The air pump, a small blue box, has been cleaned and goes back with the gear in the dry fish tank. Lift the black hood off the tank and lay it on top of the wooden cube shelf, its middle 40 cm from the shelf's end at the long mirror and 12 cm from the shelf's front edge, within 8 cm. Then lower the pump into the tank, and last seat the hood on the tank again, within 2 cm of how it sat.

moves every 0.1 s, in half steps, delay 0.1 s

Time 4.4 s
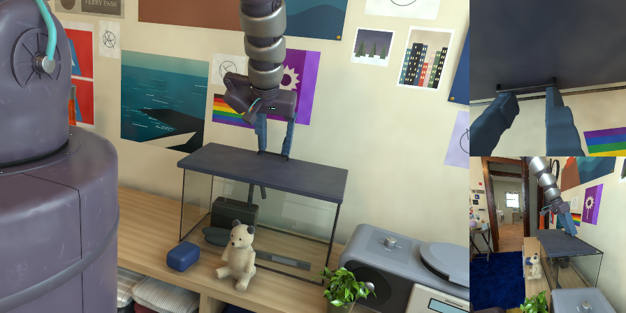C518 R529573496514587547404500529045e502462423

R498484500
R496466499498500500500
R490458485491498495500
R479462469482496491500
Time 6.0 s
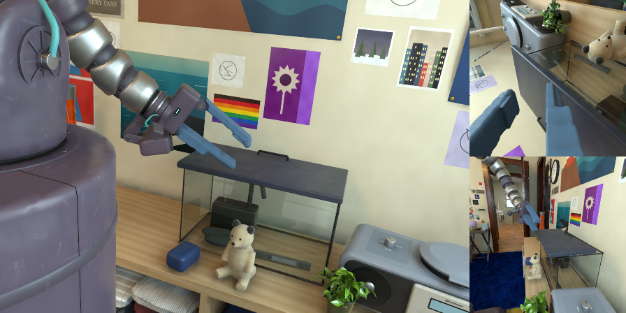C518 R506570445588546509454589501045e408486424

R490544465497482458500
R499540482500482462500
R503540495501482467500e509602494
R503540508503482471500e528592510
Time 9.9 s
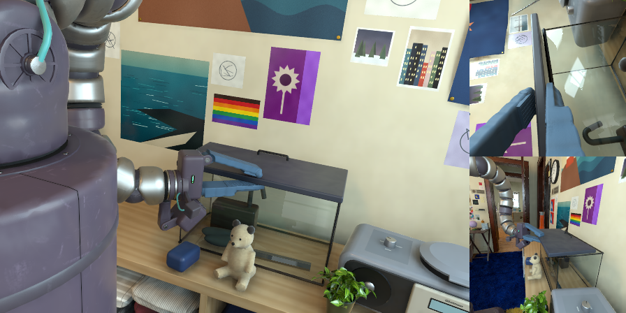C518 R524577452593502535499600498015e427525428

R498472498
R498482498
hold
hold
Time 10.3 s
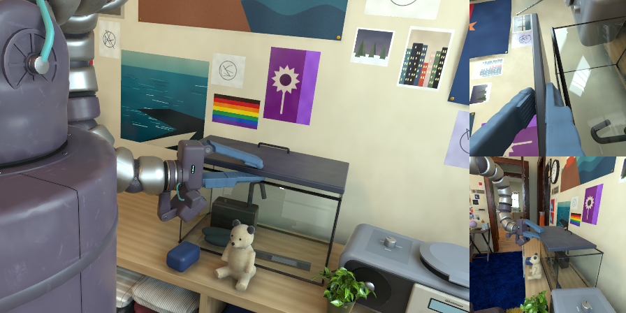C518 R524573452594501535499600499015e425522428

hold
R480498501
R456498505
R427496512
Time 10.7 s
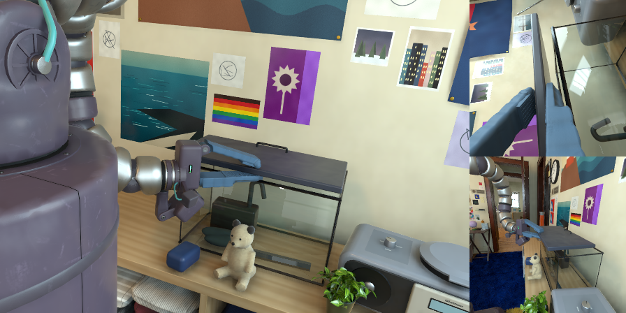C518 R520573452594501535499600499015e420522427

R405496515504500497500
R384498519
R372500521
R367498518
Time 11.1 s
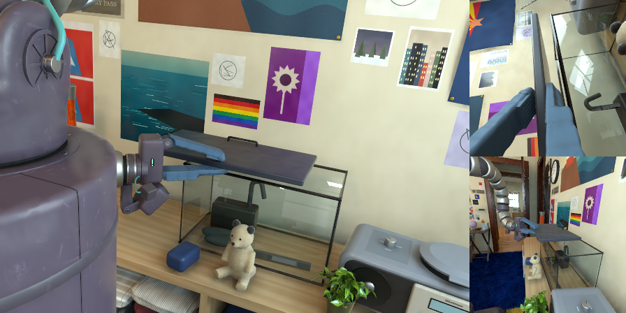C518 R496573456594500534500600500015e401520425

R365498516
R368496511
R365500508
R365498502
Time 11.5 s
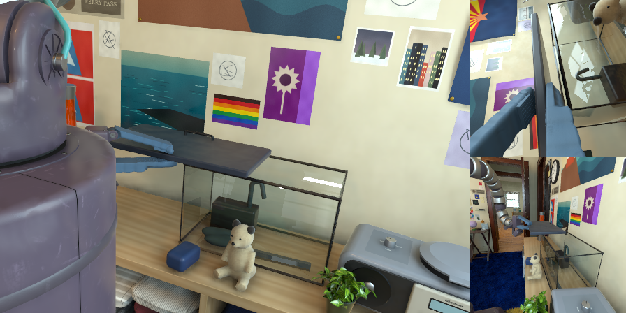C518 R466572458594500534500600500015e383518420

R366500497e420494470
R369500491
R369500489
R385502490
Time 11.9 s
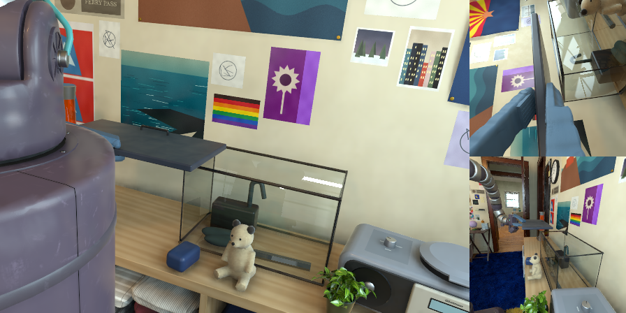C518 R437572457594500534500600500015e368519414

R406504493
R420512495
R435536498500498500500
R451560500
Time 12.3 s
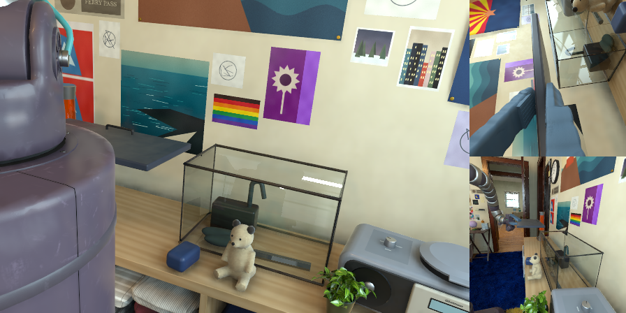C518 R418575456595500532500600499015e359526410

R478560504500494500500e469544485
R496544503500494502500e476526488
R502522500
hold
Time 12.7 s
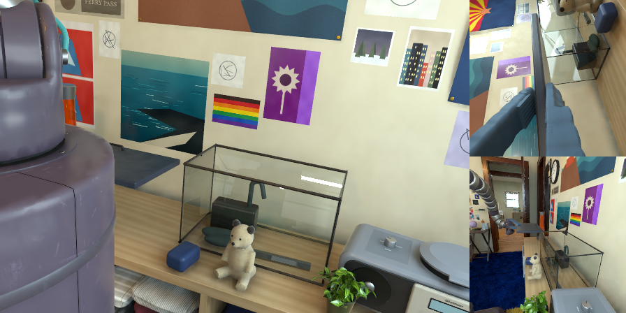C518 R415585456594501534499600498015e354534409

R502500500
hold
R502502498
R502506498
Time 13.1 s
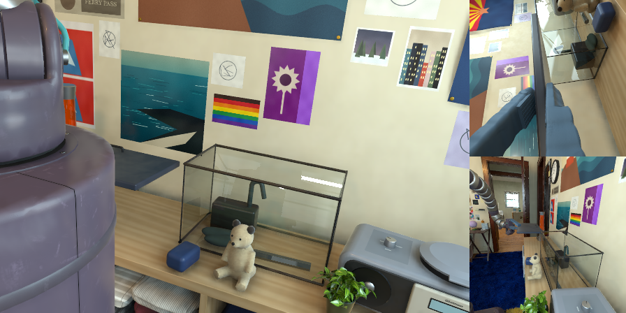C518 R415585456594502535499600498015e354534408

R502514498e498510500
R502526498e496518499
R502534498e498530500
R500542498e500540500
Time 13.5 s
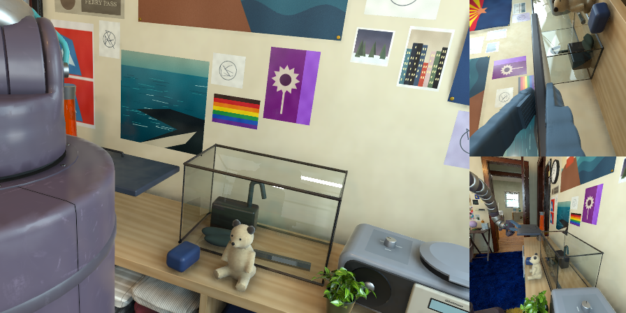C518 R415590456594502534499600498015e354539409

R502552498e500548498
R502552498e500546498
R500542498e498534498
R500538498e498530500
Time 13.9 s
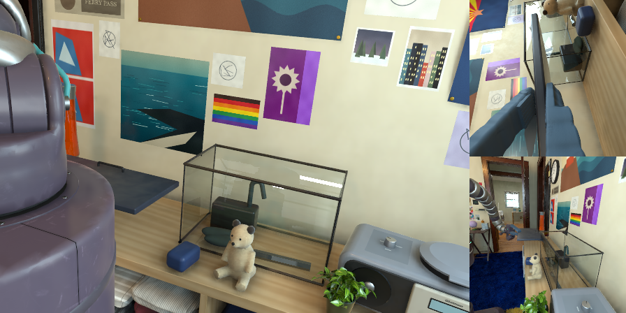C518 R415601456594502535499600498015e355550408

R500544498e498540502
R502546500e498544502
R502544500e498538500
R502542498e498536498
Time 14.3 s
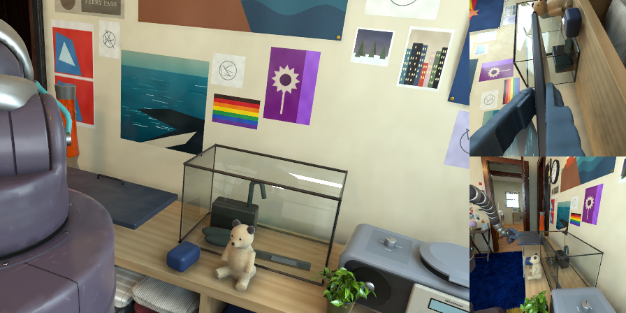C518 R415611457594502535499600498015e355560408

R500536498e498530500
R500540498e498534500
R500542498e498538500
R500546498e498542500
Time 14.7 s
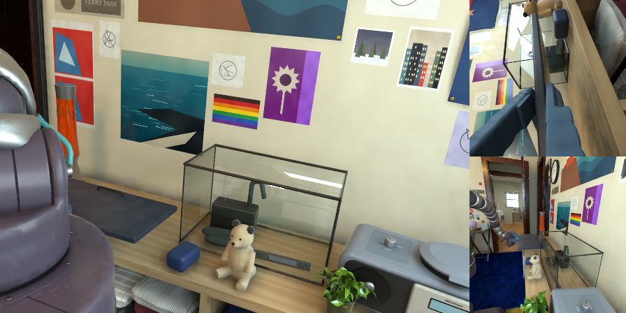C518 R415620456594502534499600498015e355569408

R502544498e498540500
R502544498e498538500
R502544498e498538500
R500544498e498540500
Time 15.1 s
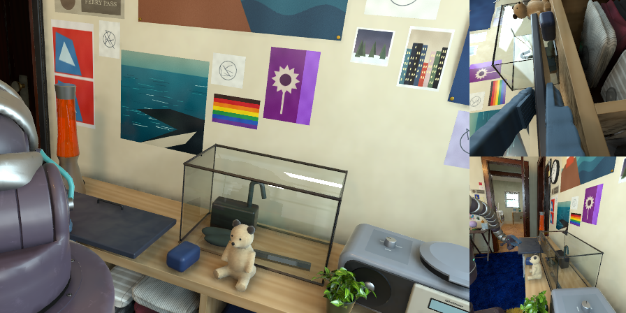C518 R415630456594502535499600498015e355579408

R502544498e498540500
R502536498e496530501
R502524498e496520501
R500514498
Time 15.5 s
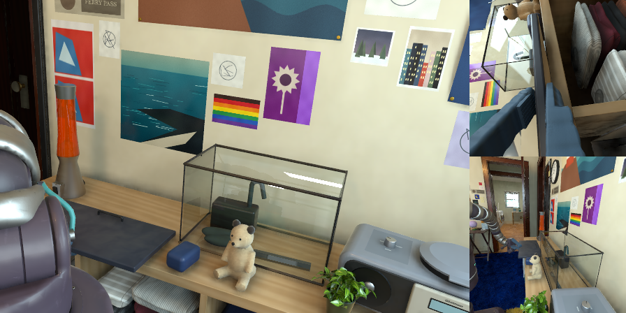C518 R415637456594501535499600499015e354587408

hold
R502506498500500500500
hold
hold
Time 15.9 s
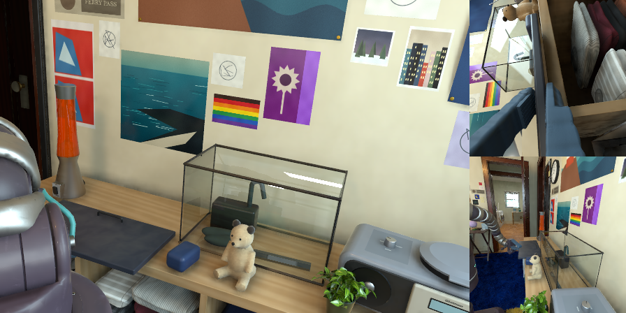C518 R415638456594500535500600500015e355589408

R502502498496500501525
hold
hold
hold
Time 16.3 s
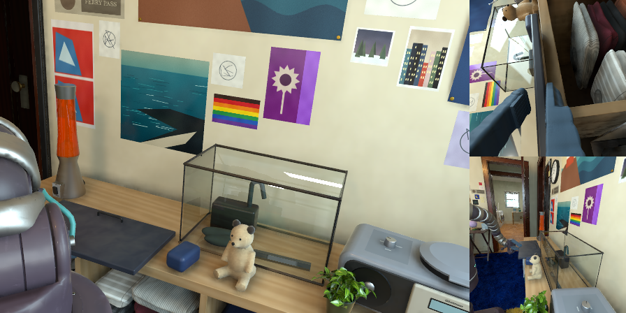C518 R415638456594501535500600499040e355588408

hold
R500510498
R499520494
R492520477e476504480
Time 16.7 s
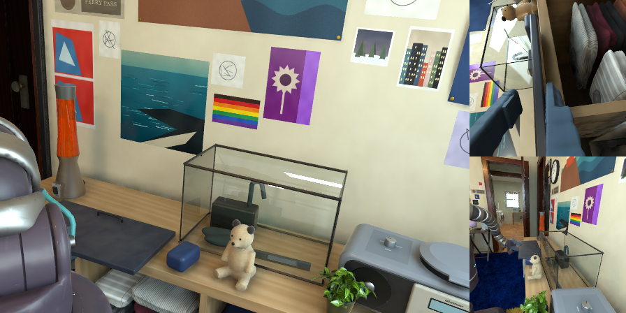C518 R415641456594501534500600499040e355591408

R485512456500500500522e459488462
R482502436505502505500e450476453
R489496431511506508500e456466456
R495496446509508509500e472470474
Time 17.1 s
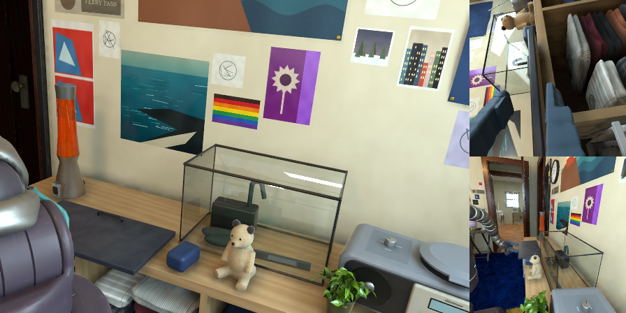C518 R412641445594502533497600503062e346588399

R498500474e491480495
Re501488506
R502502498
R504500497502502502508e506492509
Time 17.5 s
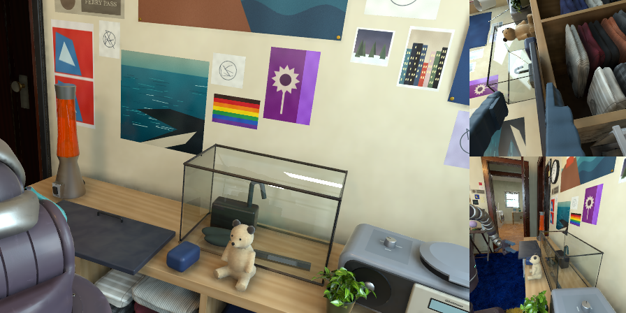C518 R412641441595504531495600504062e345587398

R517492481518512511500e503468516
R532484462538524524500
R539476453551536530500
R545472454553542530500
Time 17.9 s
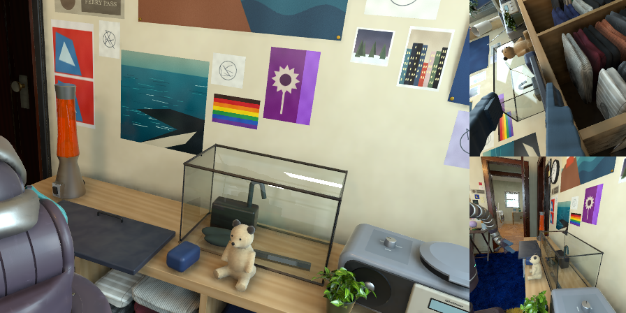C518 R418638435598512518483594530070e347576403

R547470464555546530500
R554468471555552526500
R554472485554556524500
R554472493552556522500
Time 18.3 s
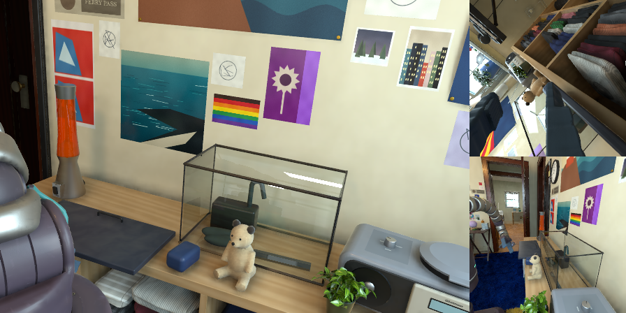C518 R428632430595531492484569571070e358555418

R556474497552556518500
R555478503553556516500
R553482504551556512500
R547484503548558510500
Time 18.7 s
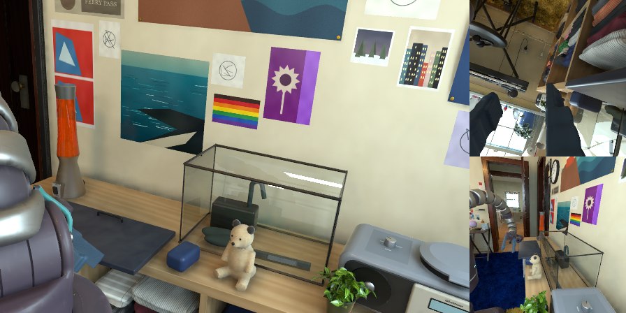C518 R440627431581550470512536593070e381536432

R543490505548558510500
R543492505550558510500
R543492505548558510500
R541494503547558513500
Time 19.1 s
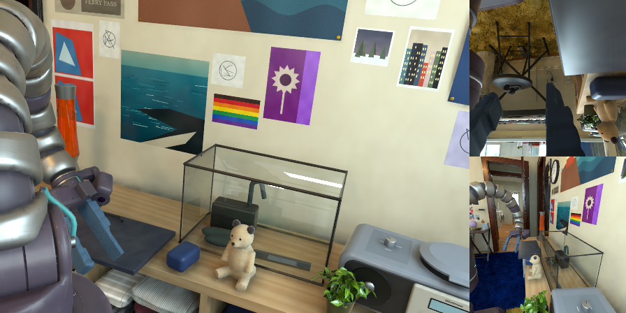C518 R449625432561569461551504586070e408520438

R531496503536544510500
R523496502523528506500
R516498501515520506500
R516498501513518506500
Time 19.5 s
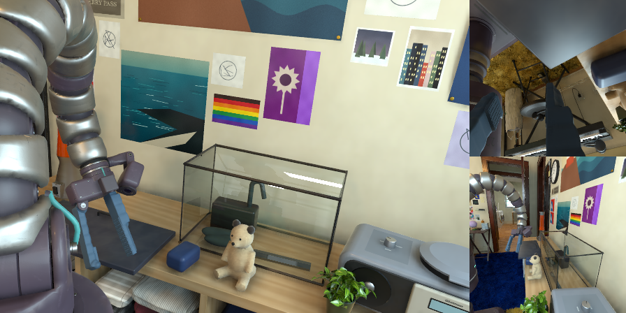C518 R455624433546581463571491570070e426510437

R515498504515518506500e525466490
R515498504515518506500e511462490
R522496500519524507500e521456480
R531494503528534512500e546448468
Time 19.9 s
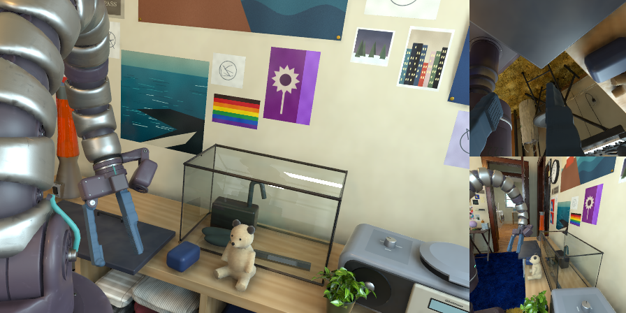C518 R458623435537587467581487557070e431504435

R540492508534540513500e558444456
R546490511541546516500e568442446
R547488515547552517500e575444437
R550488520547558515500e571454438
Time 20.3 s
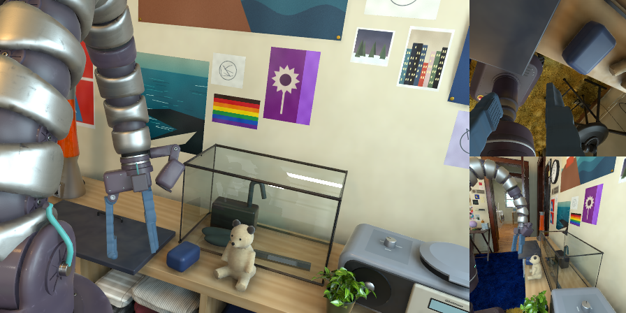C518 R467621437519597485596485522070e445493425

R551490526547560513500e563464441
R549494527540556510500e553476453
R547496525535554506500e543484463
R540500520527546506500e530492475
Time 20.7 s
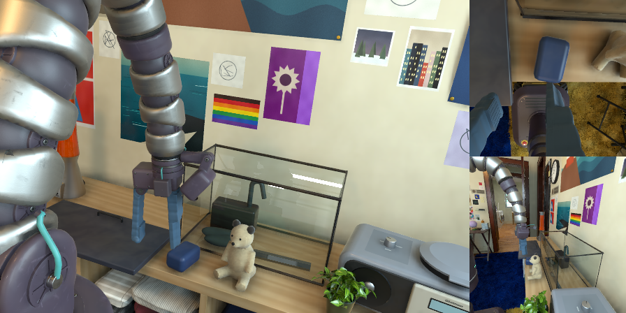C518 R479619444509599510596494475070e458489415

R534502513521538503500e519496483
R526500510514528500500e510496486
R517500505510518500500e505496491
R509502503506510499500e499496494
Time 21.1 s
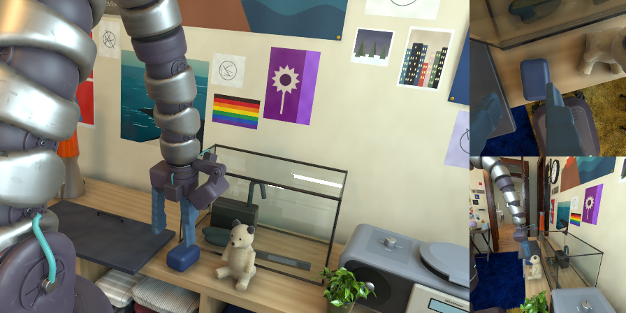C518 R486619446510598519588500453070e463489412

R502502502e493494497
Re491494497
hold
hold
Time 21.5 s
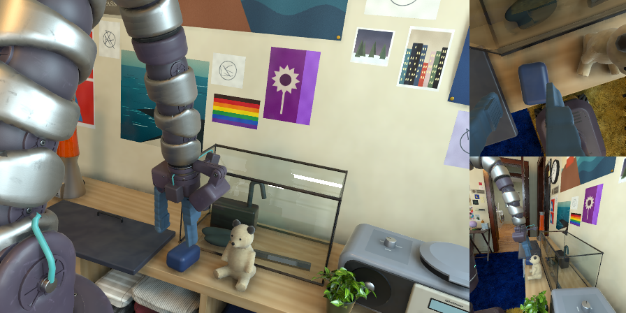C518 R486619446511597520587500451070e463490412

hold
hold
R498500498
R496500501
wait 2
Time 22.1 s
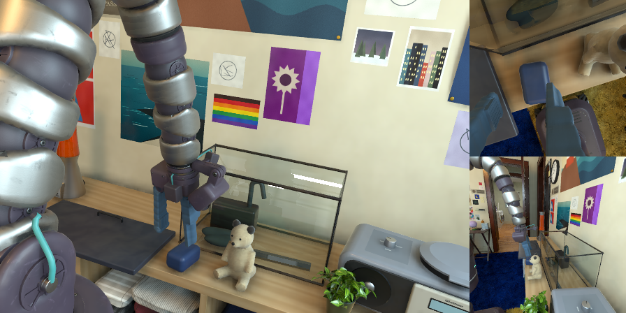C518 R485619446511597520587500451070e463489412

hold
R514512498500496502500
R524526498500492502500e533514505
R523542502
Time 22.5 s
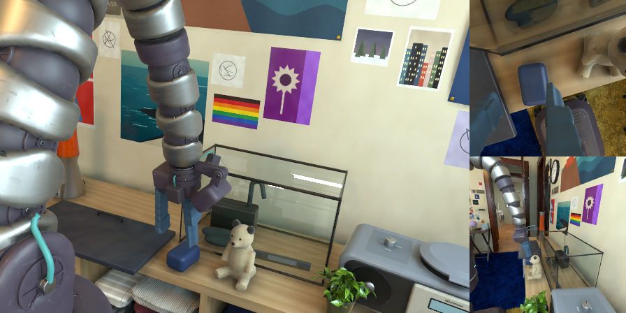C518 R488621446510598520589500454070e467492413

R511550506
R506554509502498500500
R503552508502498500497
R501544508
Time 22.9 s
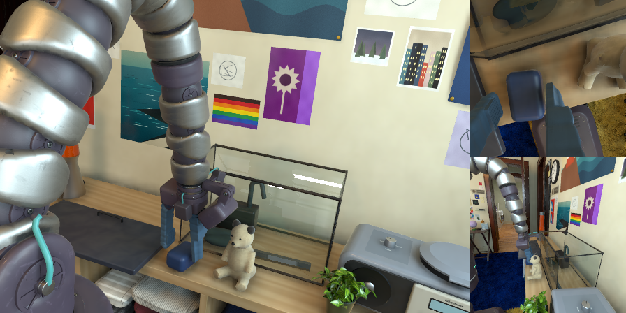C518 R490633448509598519589501455068e474501419

R495528507502500498500
R492514503
hold
R500502498
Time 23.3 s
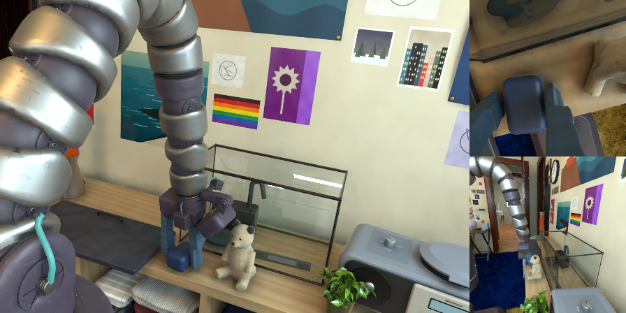C518 R490636450510598520589500455067e474504421

R500502498500500500460
R500502498500500500460
R500502498500500500460
R500502498500500500490
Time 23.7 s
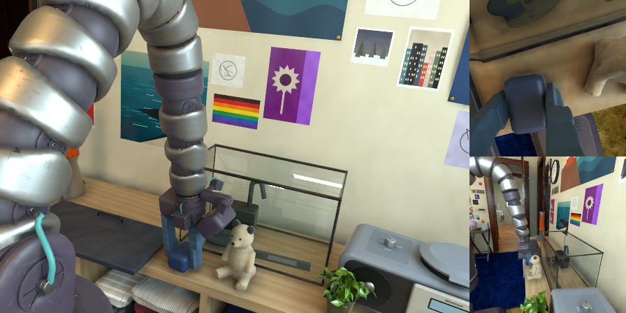C518 R490636450510598520589500455055e474504421

R500500498500500500490
R497490496500500500490
R497478494
R495468493
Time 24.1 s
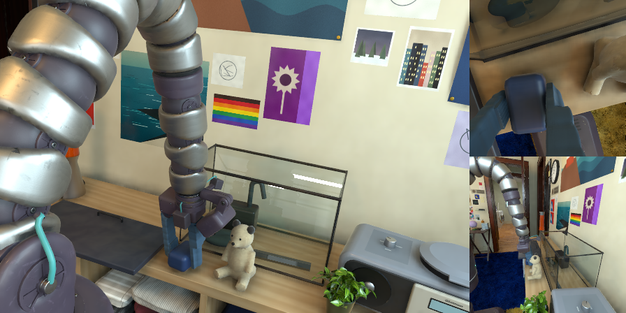C518 R489634449510597520589500455054e473502420

R495460493
R495466495
R497476494
R500490498
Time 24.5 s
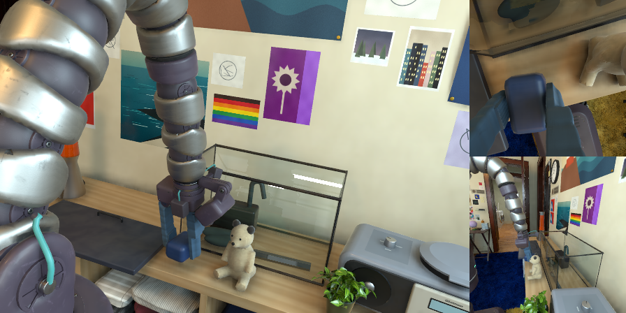C518 R488627447510598520589500455054e469496416

hold
hold
hold
R500478498
R500454498
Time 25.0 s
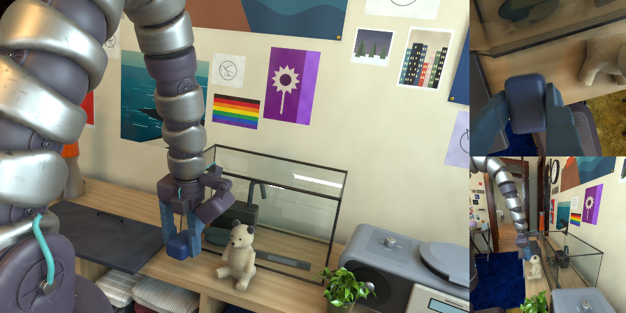C518 R489625448510597520589500455054e468495416

R497428496
R499408496
R503388493
R509374492
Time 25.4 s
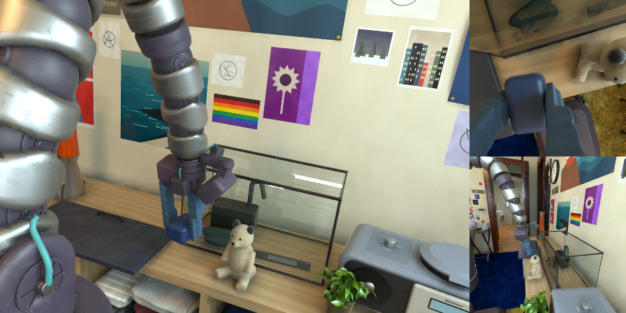C518 R489609447510597521590500456054e459481407

R517372491e451430449
R525372490e466436453
R541380501500498502500e495448466
R559398513498496502500e526460486
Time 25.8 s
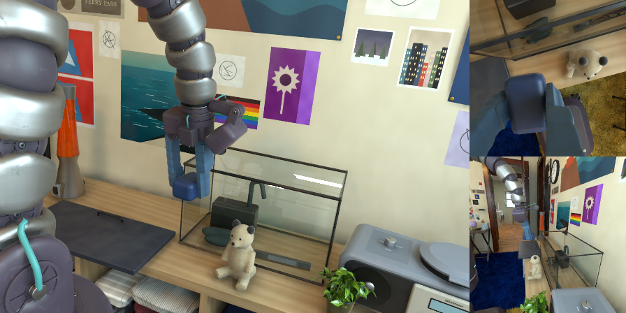C518 R492581445510597520590500456054e452468397

R585428539498492500500e565478514
R607466558500488498500
R617494570504486497500
R615502571506486497500
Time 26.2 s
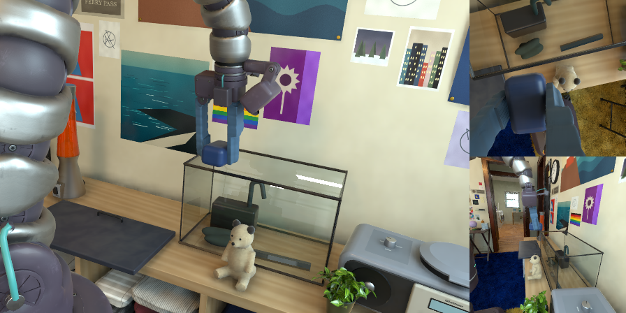C518 R511568455509598517593498463054e471468405

R606504566506488497500
R597504559506490497500
R590514556508490497500
R584530553506490497500
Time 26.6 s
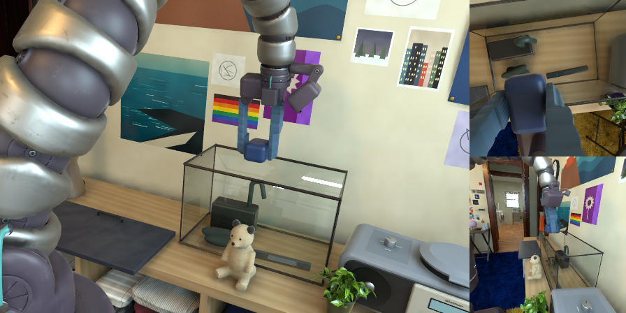C518 R533568469509598517596497471054e494478412

R579546550506490497500
R554564534
R532576521506496497500
R511566508
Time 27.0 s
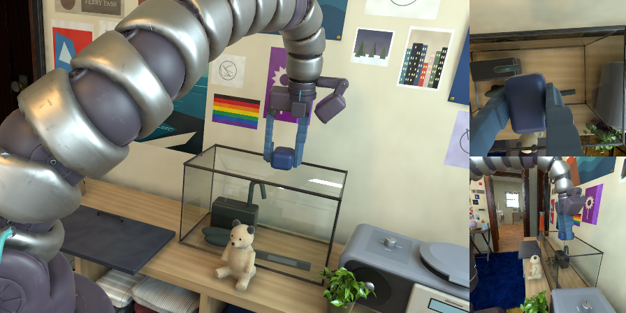C518 R548579479508598519597497476054e509493417

R504544499
R500520498
R498506498
hold
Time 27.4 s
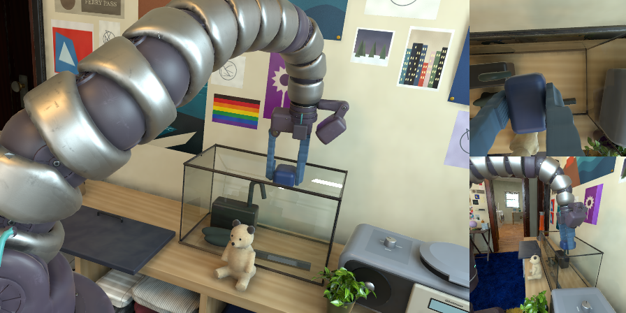C518 R549587479509598520597496477054e509495418

hold
R495520495
R494544491500502500500
R495566493
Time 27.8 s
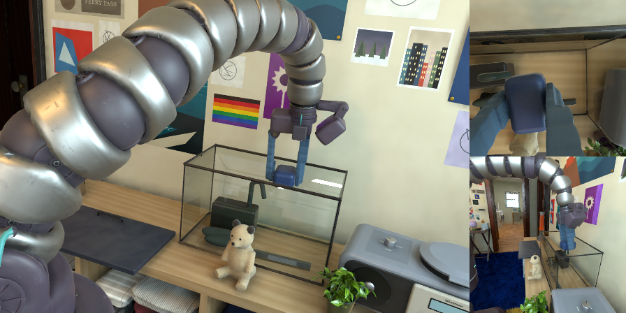C518 R549590479509598520597496477054e509497418

R493578495
R496582499
R495584497
R497582496
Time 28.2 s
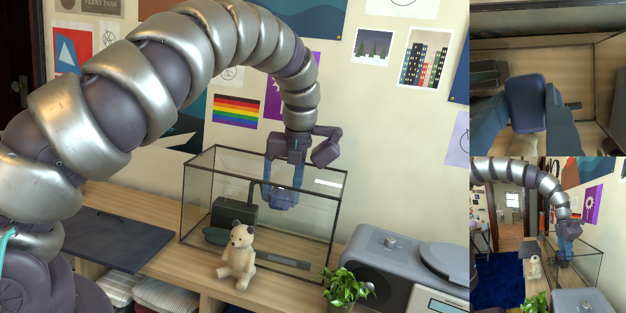C518 R548607478509598519597496476054e510507421

R498578498
R498576498
R498572498
R498560498
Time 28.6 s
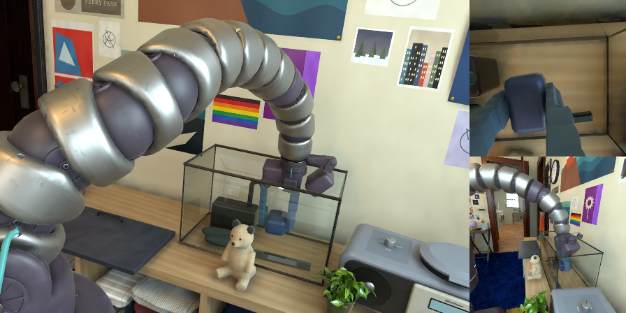C518 R548625478509598519597496476054e512517424

R498540500
R498528498
R497526496500500500511
R497516496
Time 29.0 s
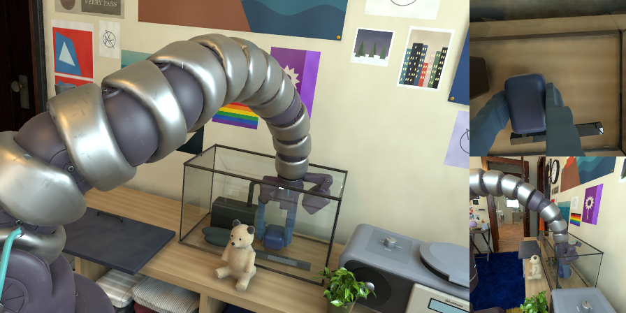C518 R548633478510598520597495476054e514523424

hold
hold
hold
hold
R500486498
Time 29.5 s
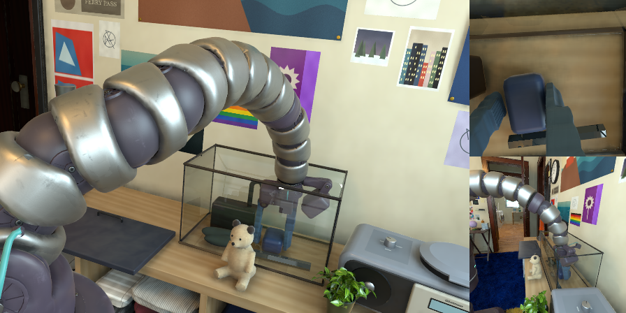C518 R548635478509598520597496476065e514523424

R502466498
R502440500
R500422500
R498402500
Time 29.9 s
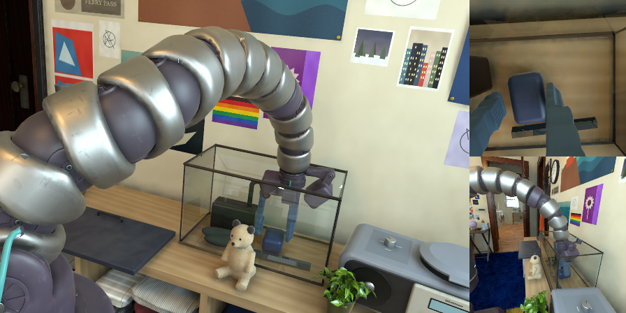C518 R549623478510597520597495476065e512514423

R498392500
R500386500
R500386502
R494382499
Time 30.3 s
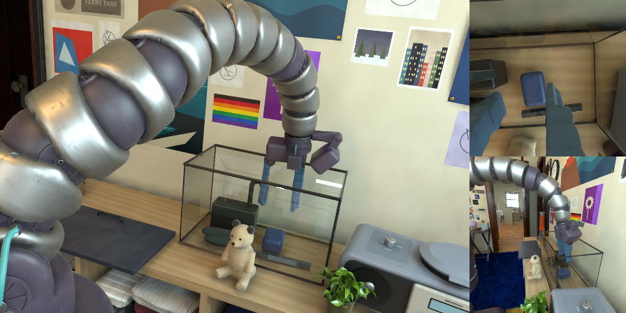C518 R549599477510597520597495476065e508499419

R489374498498498500495
R478366491496498499500
R464376479490494500484
R430416459475474496500
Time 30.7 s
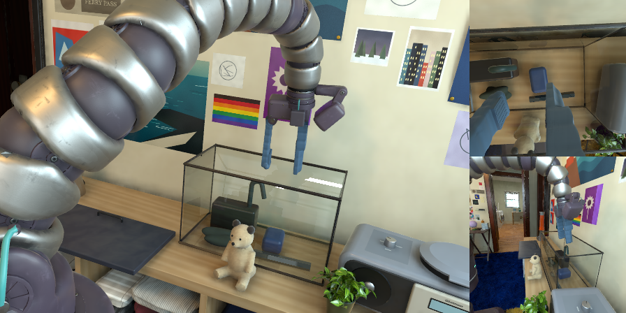C518 R544572475510598518597494478050e502484415

R401468439456456493500
R383502430446448491500e413506538
R381510430442444491500
R380518434440444493500
